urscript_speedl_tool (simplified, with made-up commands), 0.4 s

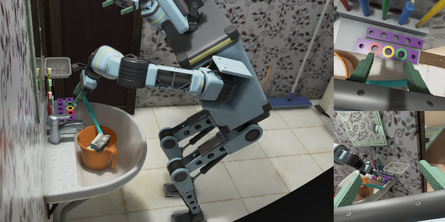R -170 699 1742, -59 7 -80, -80 2 60, 110. L -269 939 1316, -48 87 -11, -24 0 97, 57. Base. Camera 1027, 7 59 80, 99 -12 0

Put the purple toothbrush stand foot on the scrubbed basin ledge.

right: speedl(in_tool([0.000, 0.000, 0.000, 0.00, 0.00, 0.00]), a=5)
right: rq_move(0)
left: speedl(in_tool([0.007, -0.006, 0.087, 0.01, 0.00, -0.01]), a=5)
left: rq_move(122)
set_base([0.000, 0.000, 0.000])
